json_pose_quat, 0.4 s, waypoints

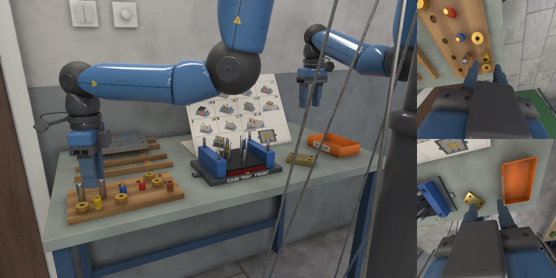R 379 -242 186, 0 0 -100, -9 -100 0, 47. L 325 490 96, 0 0 -100, -89 45 0, 36. Base. Camera -325 536 384, 84 -45 -31, -47 -88 -1
{"right": {"position": [0.379, -0.242, 0.186], "rotation": [0.000, 0.999, -0.043, -0.001], "gripper": 0.047}, "left": {"position": [0.325, 0.490, 0.096], "rotation": [0.001, 0.525, -0.851, -0.001], "gripper": 0.036}, "base": [0.000, 0.000, 0.000]}

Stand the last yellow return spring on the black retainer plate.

{"left": {"position": [0.327, 0.489, 0.045], "rotation": [0.000, 0.525, -0.851, 0.001]}}
